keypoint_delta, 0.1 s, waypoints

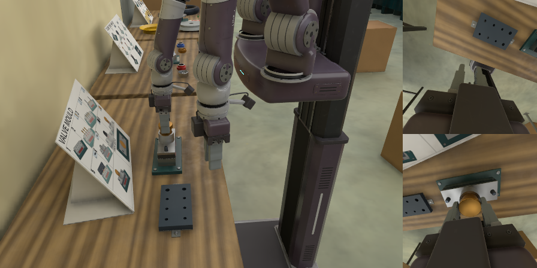R -131 532 955, 0 100 0, -7 0 100, 49. L 20 438 617, 0 100 1, -25 -1 97, 26. Base. Camera 658, -1 51 86, 100 2 0

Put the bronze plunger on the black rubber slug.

R500499500500499509501499489 L500500500 B500500500
